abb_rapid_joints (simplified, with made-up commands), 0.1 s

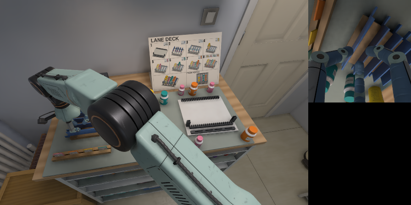R joints -46 51 54 -6 69 47, 451 470 948, 0 0 -100, 100 1 0, 26, tips 0 -22 147, 18 10 147, -18 10 147. Torso joints 272. Base. Head -9 50. Camera 49 198 1518, 64 -10 -76, -15 -99 0
MoveAbsJ [-45.6,51.3,54.3,-6.3,68.9,47.3], v10, fine, tool0;
g_MoveTo 26.2;
Set_thumb [0.0,-21.6,146.6];
Set_index [18.2,10.4,147.0];
Set_middle [-18.1,10.4,147.0];
Set_torso [272.3];
Set_base [0.0,0.0,0.0];
Set_head [-8.7,49.6];

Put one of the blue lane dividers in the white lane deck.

MoveAbsJ [-45.5,50.7,56.9,-6.4,67.0,47.4], v150, fine, tool0;
g_MoveTo 26.6;
Set_thumb [0.0,-21.7,146.9];
Set_index [18.5,10.5,147.1];
Set_middle [-18.5,10.5,147.1];
Set_base [-0.2,0.0,0.0];
